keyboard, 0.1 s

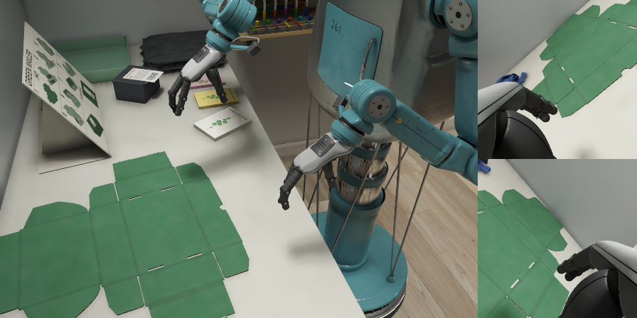R -96 515 857, 0 100 0, -90 0 -43, 96, tips 15 -12 123, 21 106 124, 4 106 125. L 135 589 630, 0 100 0, 90 0 43, 96, tips 15 12 123, 21 -106 124, 4 -106 125. Base. Camera 722, -1 62 78, 100 1 0

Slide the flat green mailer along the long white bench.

B 5 21 -0.8
